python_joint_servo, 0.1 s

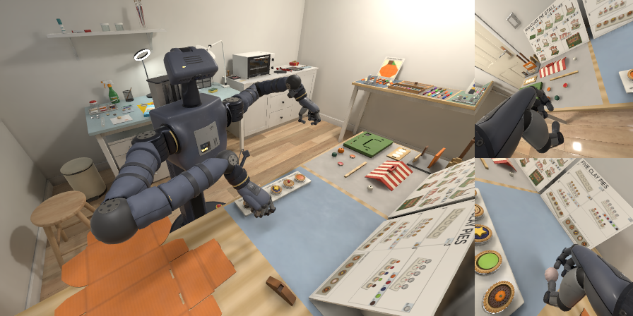R joints 94 46 -92 131 58 -79 77, 455 -103 73, 0 0 -100, 98 22 0, 14, tips 17 26 106, 18 65 108, 6 44 66, -10 42 59, -22 41 53. L joints 88 105 -65 127 84 -78 35, 381 449 172, 0 0 -100, -98 -20 0, 12, tips 17 -27 107, 17 -66 108, 6 -43 74, -10 -40 66, -22 -39 60. Torso joints 554. Base. Camera 695 -490 621, -53 63 -57, 78 63 -3
right.servo_j([1.649, 0.798, -1.598, 2.295, 1.008, -1.385, 1.343])
right.gripper.move(0.014)
right.move_thumb(0.017, 0.026, 0.106)
right.move_index(0.018, 0.065, 0.108)
right.move_middle(0.006, 0.044, 0.066)
right.move_ring(-0.010, 0.042, 0.059)
right.move_little(-0.022, 0.041, 0.053)
left.servo_j([1.543, 1.836, -1.132, 2.224, 1.462, -1.359, 0.618])
left.gripper.move(0.012)
left.move_thumb(0.017, -0.027, 0.107)
left.move_index(0.017, -0.066, 0.108)
left.move_middle(0.006, -0.043, 0.074)
left.move_ring(-0.010, -0.040, 0.066)
left.move_little(-0.022, -0.039, 0.060)
torso.move(0.554)
base.move(0.000, 0.000, 0.000)

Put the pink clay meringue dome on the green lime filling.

right.servo_j([1.665, 0.620, -1.607, 2.308, 1.000, -1.468, 1.496])
right.gripper.move(0.011)
right.move_thumb(0.017, 0.027, 0.106)
right.move_index(0.018, 0.061, 0.107)
right.move_middle(0.006, 0.044, 0.067)
right.move_ring(-0.010, 0.041, 0.060)
right.move_little(-0.021, 0.041, 0.054)
left.servo_j([1.543, 1.836, -1.132, 2.223, 1.463, -1.358, 0.617])
left.move_thumb(0.017, -0.028, 0.107)
left.move_little(-0.021, -0.039, 0.059)
